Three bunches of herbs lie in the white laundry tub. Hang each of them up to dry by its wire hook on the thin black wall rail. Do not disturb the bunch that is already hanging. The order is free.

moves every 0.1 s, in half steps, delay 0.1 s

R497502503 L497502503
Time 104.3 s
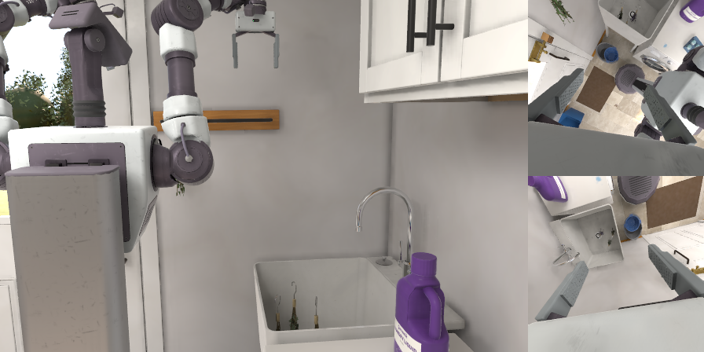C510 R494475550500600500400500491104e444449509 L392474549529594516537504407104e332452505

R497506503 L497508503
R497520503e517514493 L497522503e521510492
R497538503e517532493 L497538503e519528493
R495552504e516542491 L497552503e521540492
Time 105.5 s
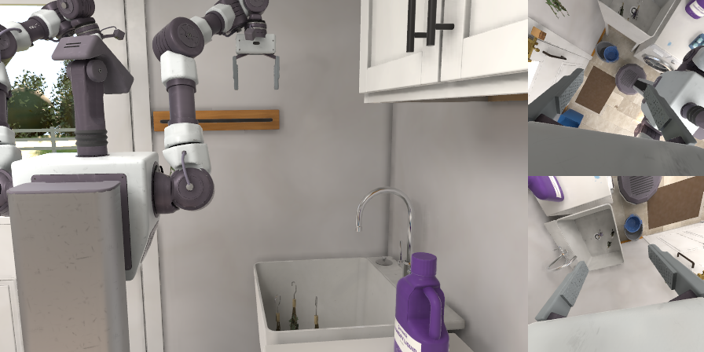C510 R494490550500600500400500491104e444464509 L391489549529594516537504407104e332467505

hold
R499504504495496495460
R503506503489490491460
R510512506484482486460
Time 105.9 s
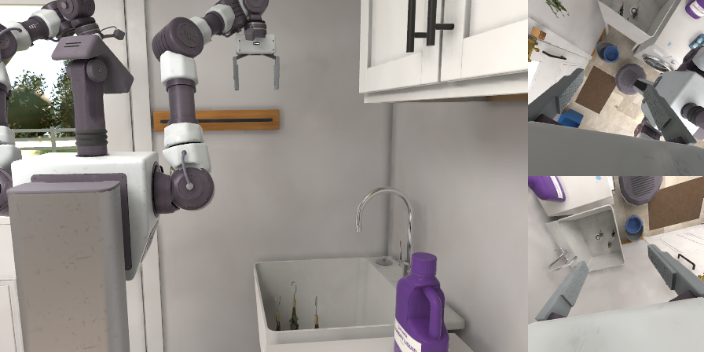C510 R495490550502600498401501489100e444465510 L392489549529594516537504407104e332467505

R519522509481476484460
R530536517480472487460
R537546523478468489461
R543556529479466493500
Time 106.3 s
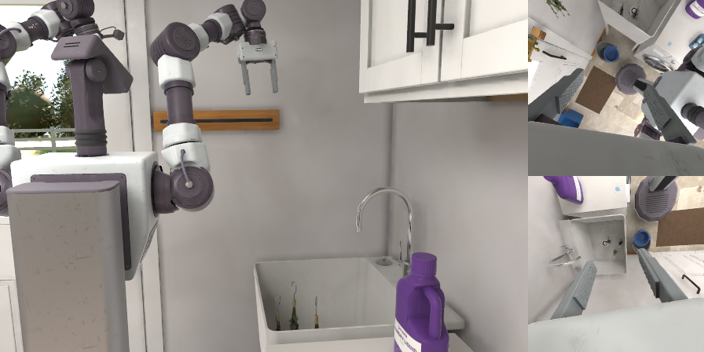C510 R499495552512598486405508471066e441467514 L391489549529594516537504407104e332467505

R545564535482464495500
R546572537485462498500
R546578539487462499500
R544582540488462501500
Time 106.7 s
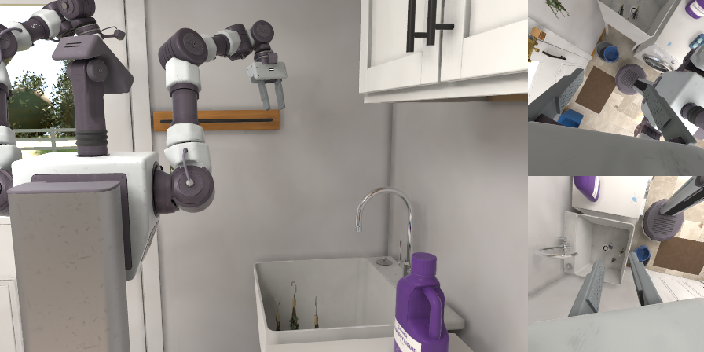C510 R510509558519596478415505447040e444469521 L392489549529594516537504407104e332467504

R543586542488462501500
R543590544490462503500
R541590545492462502500
R539592543493460504500
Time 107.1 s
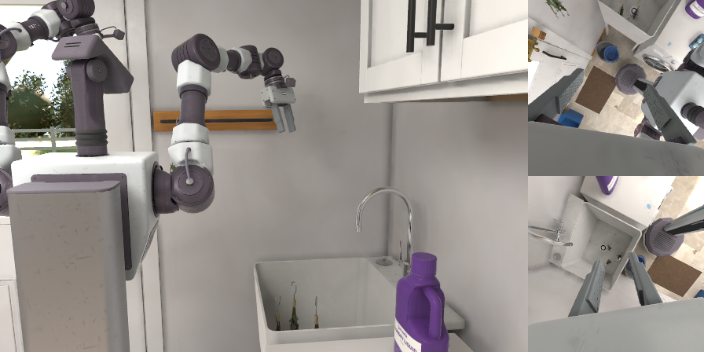C510 R519526566524594476432498426040e452471526 L391489549529594516537504407104e332467504

R537594544493460504500 L497502503
R535596542493460506500e546524533
R530594541495462505500e539528537
R528596542495462505500e538534539
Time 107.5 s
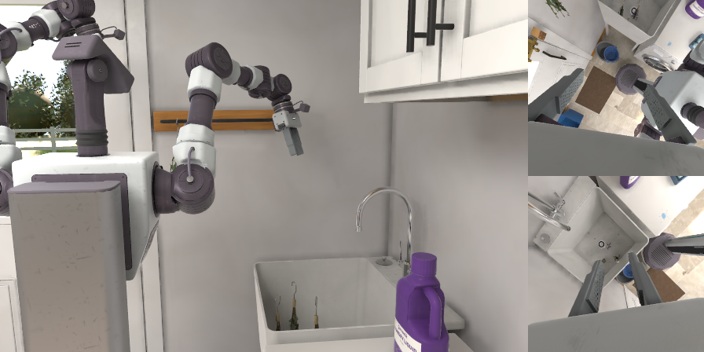C510 R526543573526594477453492412040e459475532 L392489549529594516537504407104e332467504

R526596543497460505500e538538541
R526596541497460505500
R523596539499460504500
R521594538499460504500e538544539
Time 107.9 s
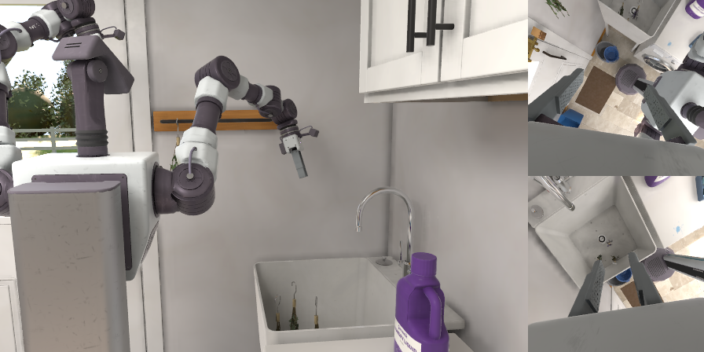C510 R533565582528594483482487402040e463483541 L391489549529594516537504407104e332467504

R518594536499460504500e538548541
R516592537499460504500e539550537
R514592536501460504500e537554537
R512590534502460506500e533560537
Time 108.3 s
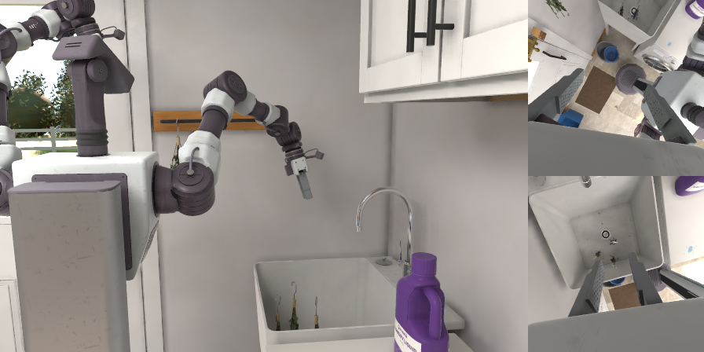C510 R537584589529595490511486402040e468492550 L391489549529594516537504407104e332467504

R511590532502460506500e536560534
R509588533503460503500e541558528
R507586531503460503500
R504588530503460503500e534564526
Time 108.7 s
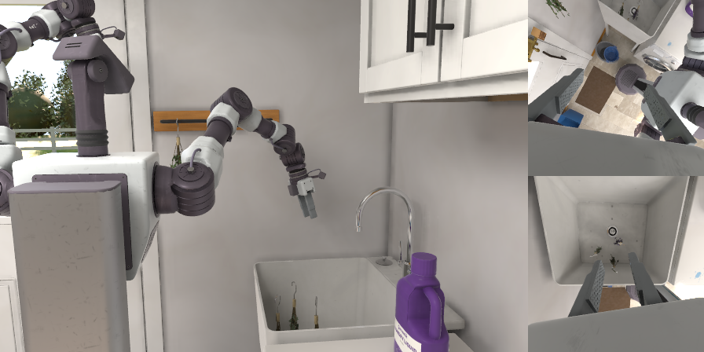C510 R540602596527596499539488409040e471503557 L392489549529594516537504407104e332467504

R502584529505460503500e532568526
R499582527505460503500
R497582528505460503500
R497580526505460503500e537572515
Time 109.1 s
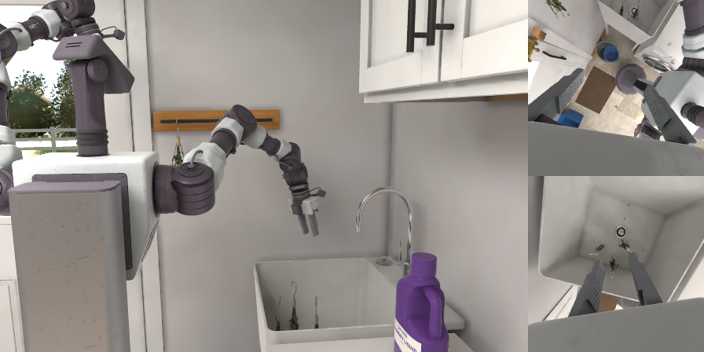C510 R540619601524597508563491423040e475516563 L391489549529594516537504407104e332467504

R496578522505460503500e535576513
R495574520505460503500
R493570521507460502500
R491568519507460502500
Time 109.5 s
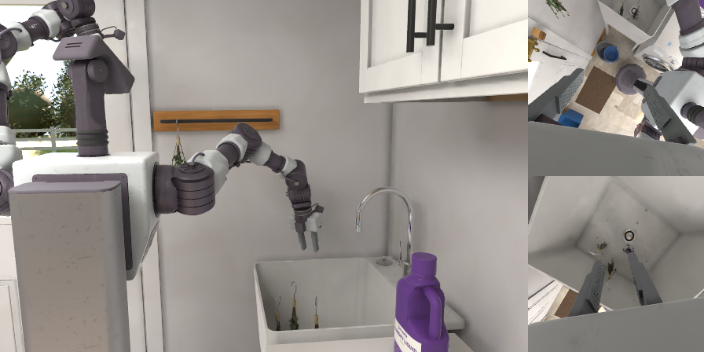C510 R540634606518597517582495444040e478529566 L392489549529594516537504407104e332467504

R488566518507460502500
R490564515507460502500
R489562513506460500500e539572491
R487558512506460500500e539570489
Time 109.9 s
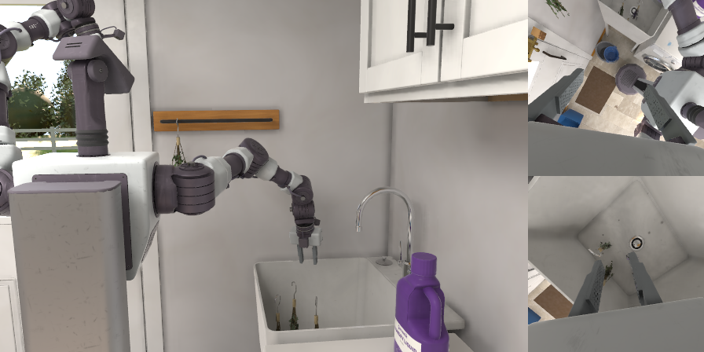C510 R539646608512596525594498466040e483541566 L391489549529594516537504407104e332467504

R484554511505460503500e545568481
R488548510507462502500e548566478
R490544507507462502500e547570475
R487540506506460500500e543572474
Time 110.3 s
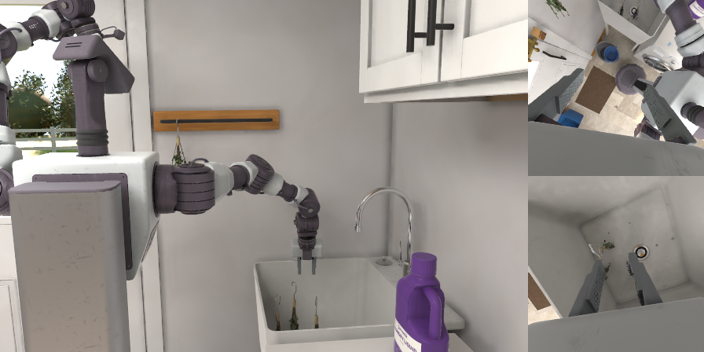C510 R537658611502595531600500496040e488554565 L391489549529594516537504407104e332467504

R487534504504460501500e545564467
R484528500505462503500
R487520499505466503500
R491510498502476501500
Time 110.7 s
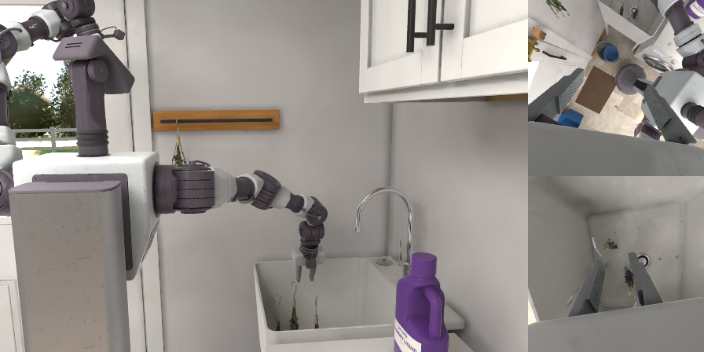C510 R535664611492594534597500523040e493565561 L391489549529594516537504407104e332467504

R494504500502484499500
R494502500500490500500
R494502500
R494502500500498500500
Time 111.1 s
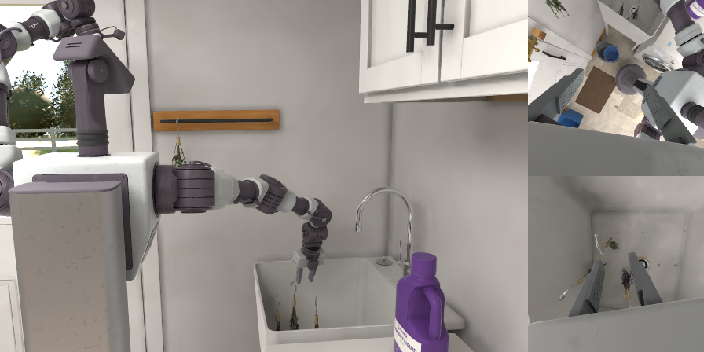C510 R534664611488593533594500534040e498568558 L391489549529594516537504407104e332467504

hold
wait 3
R491502498
hold
R491502498
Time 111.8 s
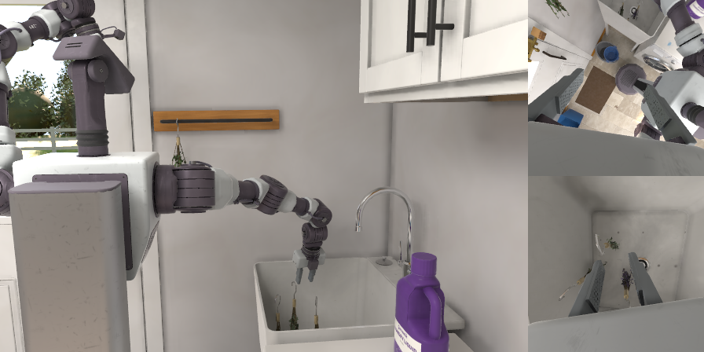C510 R534665611487593534594500534040e498568558 L392489549529594516537504407104e332467504

hold
hold
hold
R482512503500498500497
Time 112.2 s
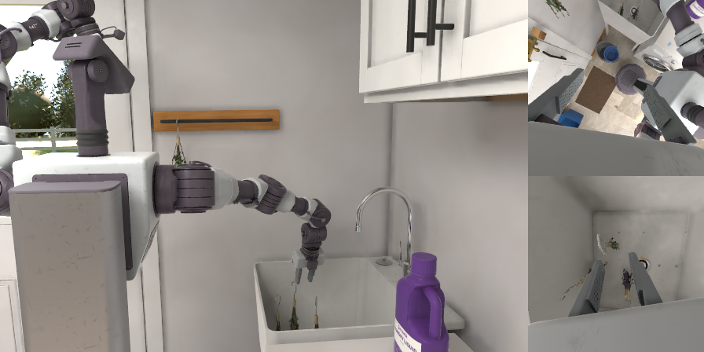C510 R534665611487593534594500535040e497568558 L391489549529594516537504407104e332467504

R469524507500496500494
R463534508500494500500
R466538505500494500493
R476540503e516546475
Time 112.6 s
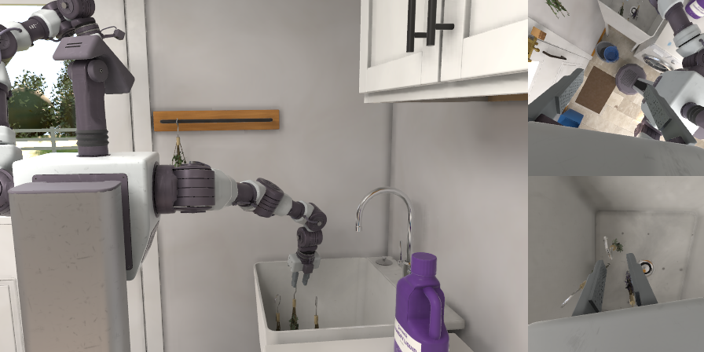C510 R529670612486593533593500537033e495571559 L391489549529594516537504407104e332467504

R484538500500498500492e522550469
R489536497
R493528496
R495516497500500500500
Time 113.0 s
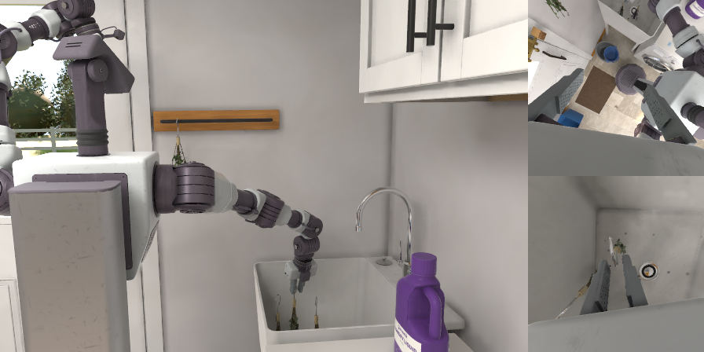C510 R526676613486593533592500539022e496578556 L392489549529594516537504407104e332467504

R495506497
hold
R493500498500500500478
hold
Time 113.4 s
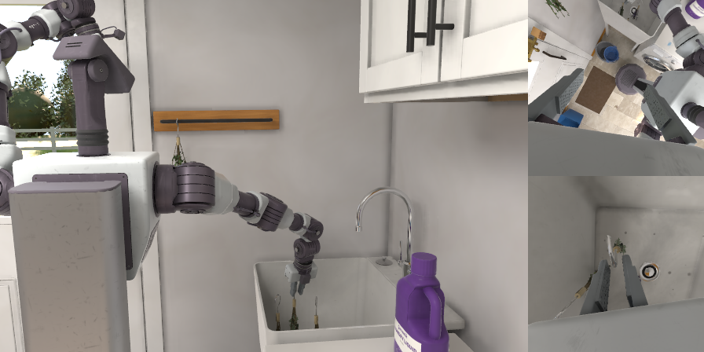C510 R527678613485593533592501539022e498581553 L392489549529594516537504407104e332467504

hold
hold
hold
hold
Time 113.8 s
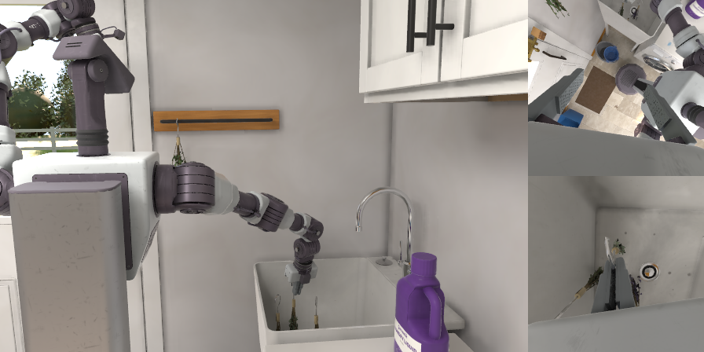C510 R527678613485593533592501539003e499581553 L392489549529594516537504407104e332467504

hold
hold
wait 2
R495496495 L497500503
R495484495e514490490 L497490503e522482496
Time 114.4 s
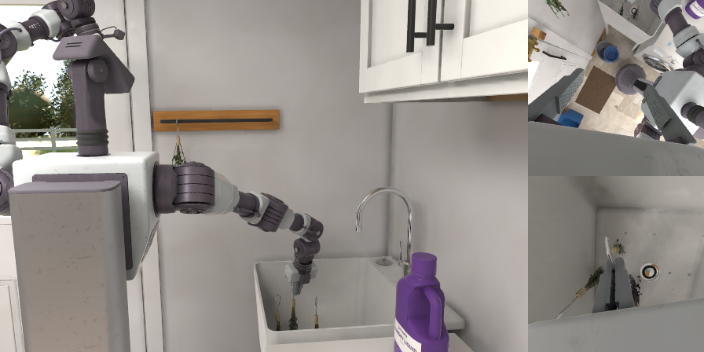C510 R527678613485593533592501539002e498581553 L391489549529594516537504407104e332467504

R493470498e517476487 L497474503e522464496
R493456498e516462489 L494458502e522452496
R495446495e508450498 L496448501e518450497
R495446495e508450498 L497448503e520452499
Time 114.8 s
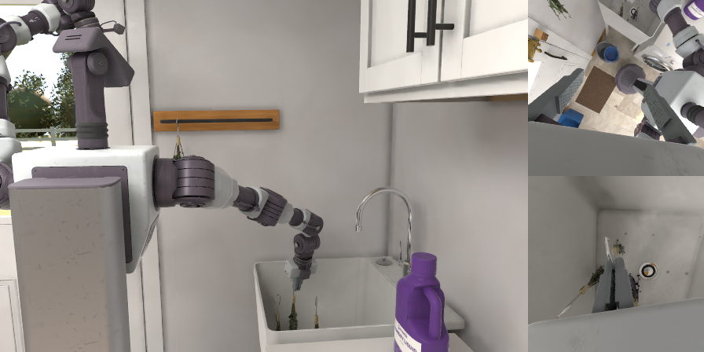C510 R527674613485593533592501539002e498575554 L392485550529594516537504407104e332462504

R493454496e514460490 L495456504e522452498
R493458498e520464484 L495460505e522450496
R493458498e519462486 L497460505e522450496
R495458497e519462486 L497460503e524450496
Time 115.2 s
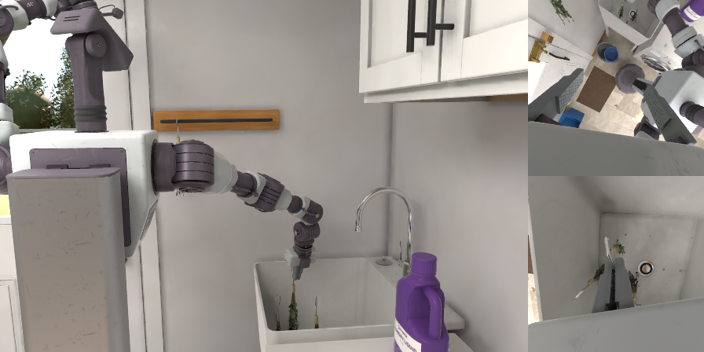C510 R526664613486593533592501539002e496565555 L391475549529594516537504407104e331454505

R493458498e520464484 L496460501e524450496
R495458497e522464483 L494460502e524448496
R495456497e522462483 L497458503e524448496
R493462498e525468478 L497464503e526448495
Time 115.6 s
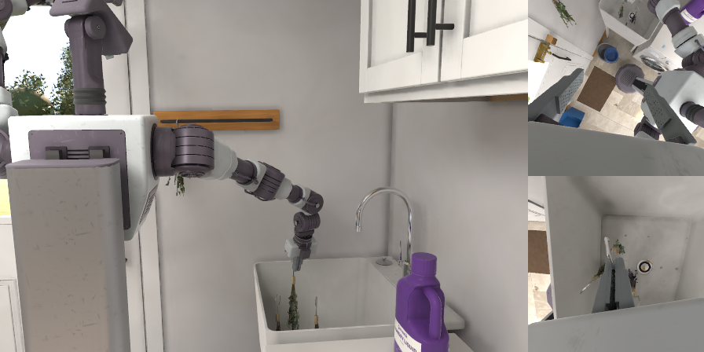C510 R527654613485593533592501539002e496556556 L392465549529594516537504407104e331445505

R493474498e532482472 L497476505e527452493
hold
L497502503
hold
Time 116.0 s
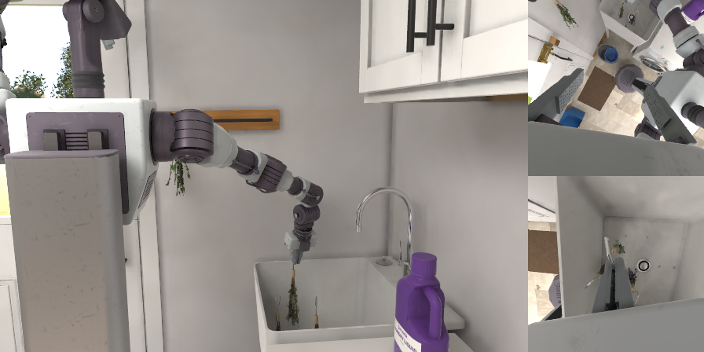C510 R526648613485593533592501539002e497551554 L392459549529594516537504407104e332437504

L495502504
hold
hold
R494484500
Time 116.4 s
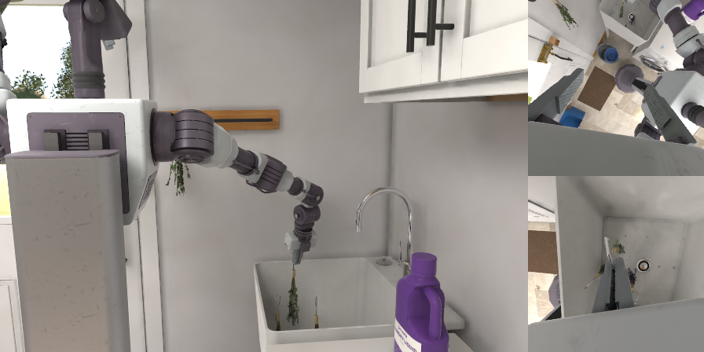C510 R527649613485593533592501539002e497551554 L392460549529594516537504407104e332437504

R492460502
R486434508
R477412515499500498500
R469400521499502498500
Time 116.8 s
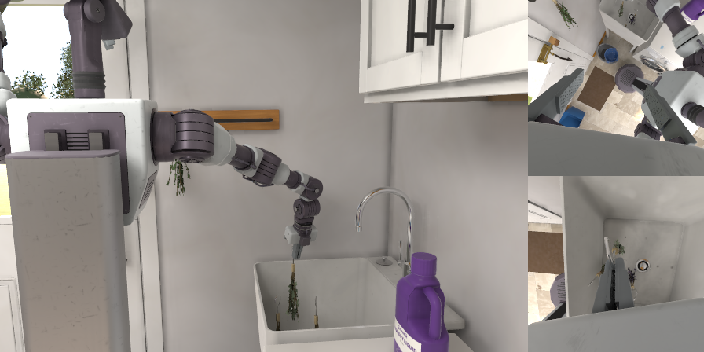C510 R526641614486593533592500539002e492545559 L392460549529594516537504407104e332437504

R461394525
R455396525500504500500
R453396525500506500500
R451400524498508501500e467422515
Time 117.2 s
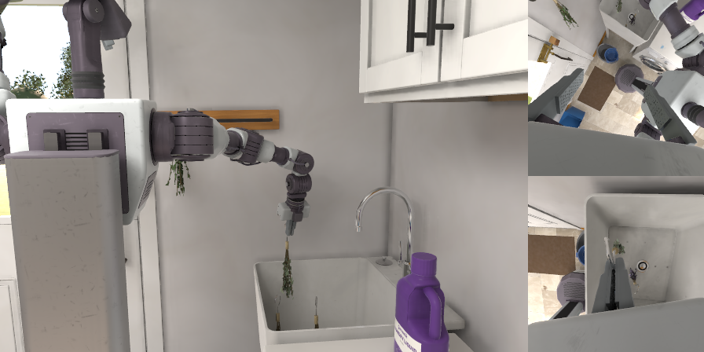C510 R520620618487593534593499537002e479529568 L391460549529594516537504407104e332437504

R448398523498508501500e467410507
R445398517500508500500e468402503
R441400512500508500500e462406496
R440400508500510500500e462406490
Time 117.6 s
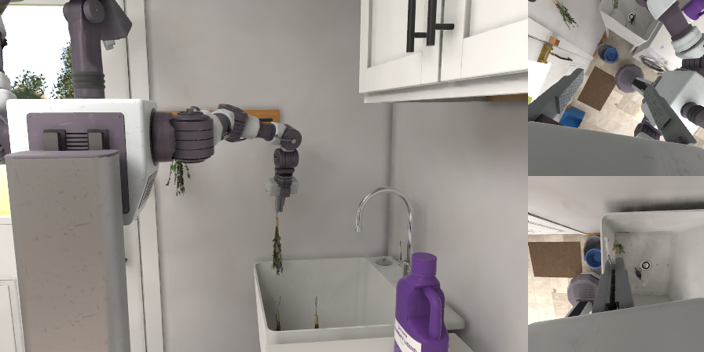C510 R510599622489593535595500532002e467511570 L392460549529594516537504407104e332437504

R439402504498510501500e467400480
R438402503498510501500e466402474
R438404501498510501500e463418473
R438404503500508500500e459432472
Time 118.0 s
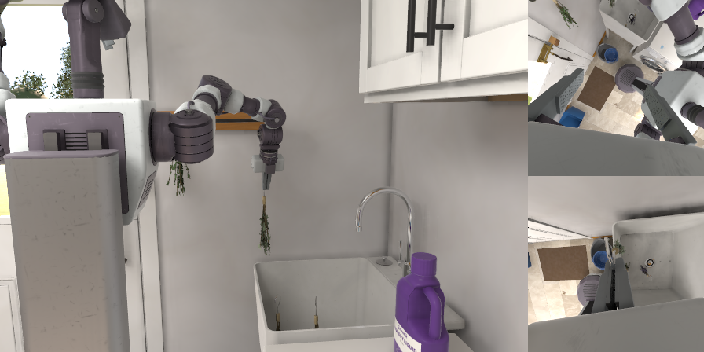C510 R498578623491593535597500525002e455491567 L391460549529594516537504407104e332437504

R437404505500508500500e463438471
R436404507500508500500e468440467
R436404509500508500500e479434460
R437404511500506500500e488434458
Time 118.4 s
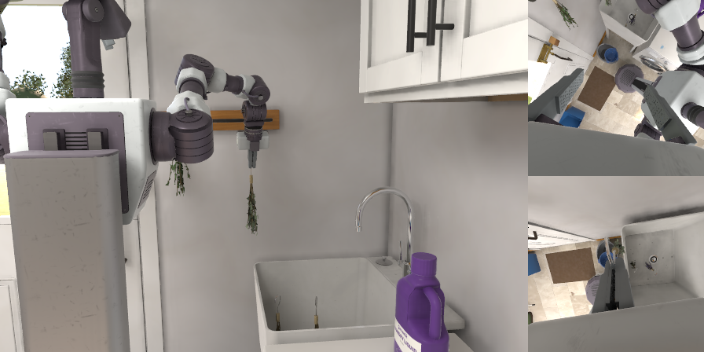C510 R486557623494593536598499519002e443477561 L392460549529594516537504407104e332437504

R439402513500506500500e493440460
R438404515500506500500e496450464
R436404518500506500500
R439410519500504500500
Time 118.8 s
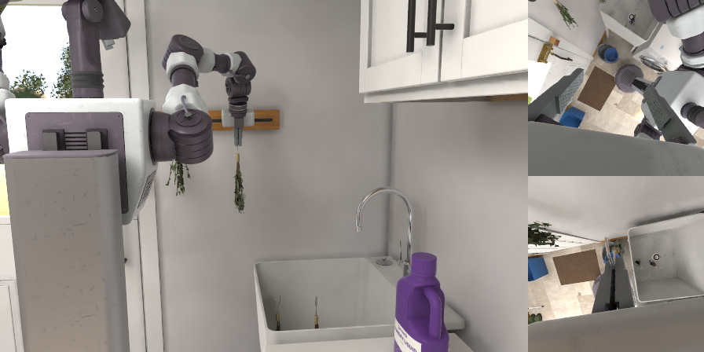C510 R474537625496593536599499514002e438466552 L392459549529594516537504407104e332437504

R443416520500504500500
R455434519500506500500
R469456515
R482476511
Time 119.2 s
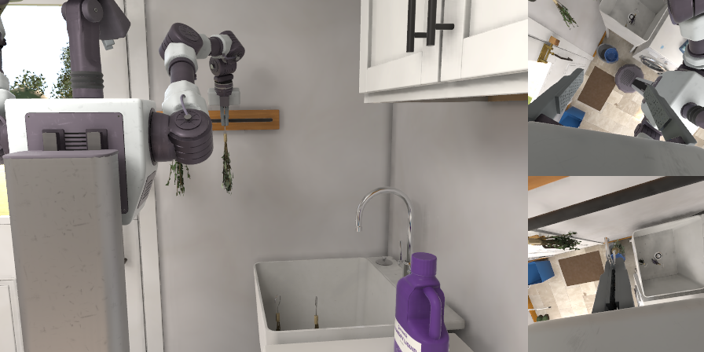C510 R463520628497593536599499510002e438460548 L391460549529594516537504407104e332437504

R492490508
R495498505
hold
R495502504500502500500
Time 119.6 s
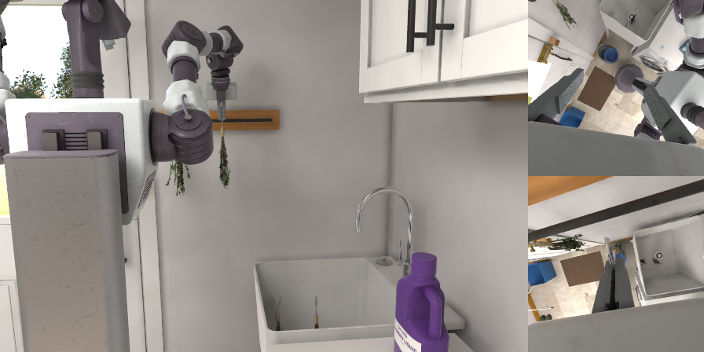C510 R461516629497593536600499509002e440459547 L392460549529594516537504407104e332437504

hold
hold
hold
hold
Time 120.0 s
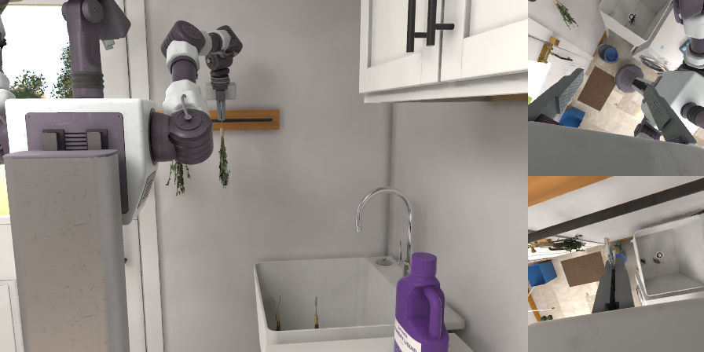C510 R461516629497593536600499509002e440459547 L391460549529594516537504407104e332437504

R500502508
R499502511
R498502509
hold
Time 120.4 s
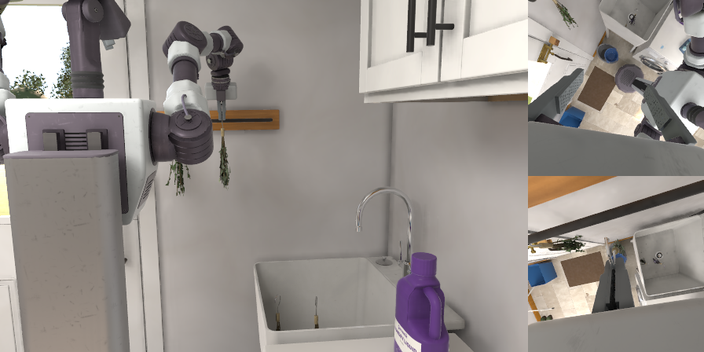C510 R461516629497593536600499509002e441459548 L392459549529594516537504407104e332437504

hold
hold
R494500516
R493500529
R494504539498500501500
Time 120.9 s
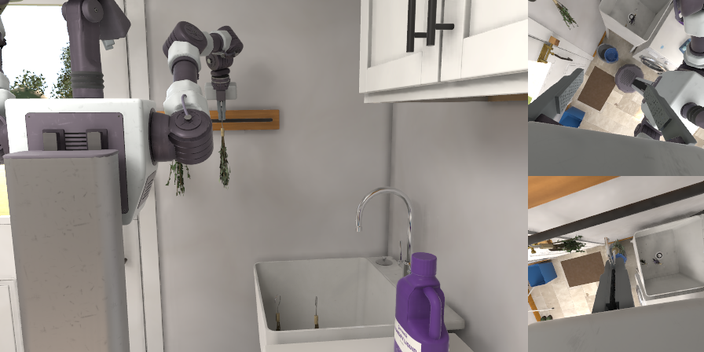C510 R461516630498593536600499509002e442460548 L391459549529594516537504407104e332437504

R495504541
R494506539498498501500
R492506531
R492510525
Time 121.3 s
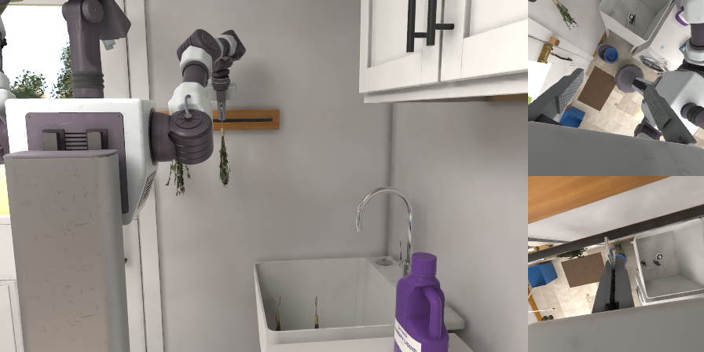C510 R460517637497594535600500509002e451464553 L392460550529594516537504407104e332437504

R493512521
R495516518
R496520516
R496520516
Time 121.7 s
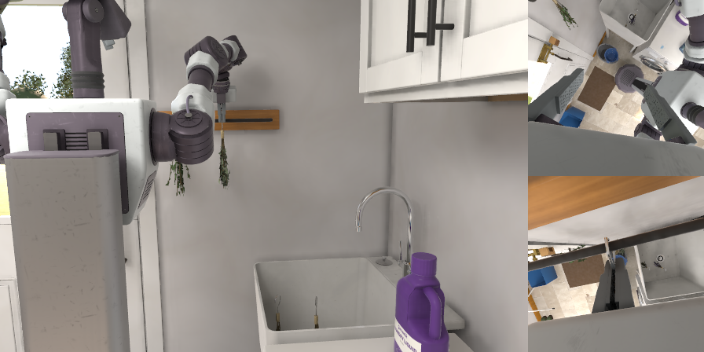C510 R460519640497594535600500509002e454468556 L391459549529594516537504407104e332437504

R497520513
R496518509
R496516507
R497510505
